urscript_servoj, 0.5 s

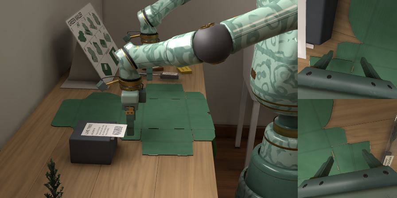R joints 84 40 -98 93 106 -87 80, 491 -200 877, -1 4 -100, 1 -100 -4, 89. L joints 80 25 -97 71 106 -83 71, 543 155 838, 0 -5 -100, -1 -100 5, 85. Torso joints 348. Base. Camera 483 1293 1391, 1 -92 -38, -100 -1 0
servoj([1.4665, 0.6919, -1.7185, 1.6208, 1.8548, -1.5102, 1.3901]) # right
rq_move(49) # right
servoj([1.3915, 0.4447, -1.6919, 1.2458, 1.8442, -1.4511, 1.2425]) # left
rq_move(58) # left
set_torso([0.348])
set_base([0.000, 0.000, 0.0000])

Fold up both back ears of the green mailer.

servoj([1.3916, 0.4685, -1.6844, 1.2641, 1.8388, -1.4629, 1.2433]) # right
rq_move(58) # right
servoj([1.3922, 0.4455, -1.6926, 1.2499, 1.8424, -1.4506, 1.2463]) # left
set_base([0.000, 0.000, 0.0001])
